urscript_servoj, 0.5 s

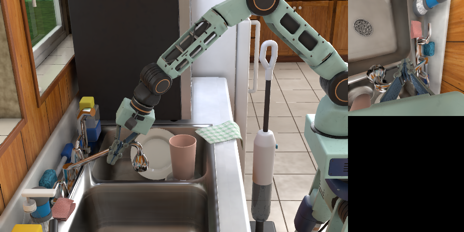R joints -2 40 15 90 -37 26 122, 703 118 1035, 50 0 -87, 86 15 49, 0. Torso joints 440. Camera 449 1296 1715, 5 -91 -42, -100 -5 -3
servoj([-0.0349, 0.6974, 0.2611, 1.5707, -0.6454, 0.4497, 2.1350])
rq_move(255)
set_torso([0.440])

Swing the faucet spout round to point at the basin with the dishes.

servoj([0.2424, 0.6892, 0.4148, 1.6288, -0.5953, 0.4103, 1.9048])
